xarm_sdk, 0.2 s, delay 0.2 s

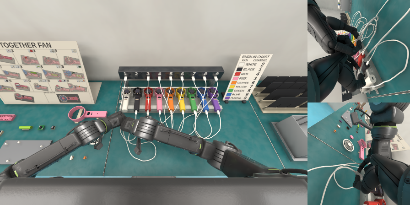R 344 111 127, 21 -5 -98, 37 93 3, 1, tips 14 29 90, 16 49 92, 5 36 50, -9 36 47, -18 35 43. L 408 170 130, 65 16 -74, -25 97 -1, 6, tips 15 -26 91, 15 -50 92, 6 -38 53, -8 -36 47, -18 -35 43. Base. Head 0 56. Camera 123 1 695, 56 0 -83, 0 -100 0
right.set_servo_cartesian([343.5, 110.7, 127.0, 178.4, 12.5, 158.2])
right.set_gripper_position(11)
right.move_thumb(13.7, 28.9, 90.3)
right.move_index(16.4, 48.9, 91.8)
right.move_middle(5.4, 36.3, 49.9)
right.move_ring(-8.8, 35.7, 47.0)
right.move_little(-18.4, 35.3, 43.1)
left.set_servo_cartesian([408.4, 169.5, 130.0, -179.1, 42.3, -164.7])
left.set_gripper_position(59)
left.move_thumb(14.9, -25.8, 90.7)
left.move_index(15.0, -49.8, 92.2)
left.move_middle(5.7, -38.1, 52.8)
left.move_ring(-8.5, -35.9, 47.2)
left.move_little(-18.4, -35.1, 43.2)
base.move(0.0, 0.0, 0.0)
head.move(0.0, 55.9)

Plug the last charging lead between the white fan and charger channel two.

right.set_servo_cartesian([384.0, 111.5, 126.1, 180.0, 12.1, 162.5])
right.set_gripper_position(0)
right.move_thumb(16.5, 43.9, 82.1)
right.move_index(18.0, 34.6, 82.5)
right.move_middle(5.2, 37.9, 52.9)
right.move_ring(-9.0, 36.0, 46.8)
right.move_little(-18.0, 34.9, 43.4)
left.set_servo_cartesian([460.8, 146.0, 147.8, -179.9, 43.2, -168.3])
left.set_gripper_position(0)
left.move_thumb(16.7, -41.9, 82.2)
left.move_index(18.7, -34.1, 82.5)
left.move_middle(5.7, -38.1, 52.7)
left.move_ring(-8.9, -35.3, 47.8)
left.move_little(-18.1, -35.1, 43.1)
base.move(0.0, -0.1, 0.0)
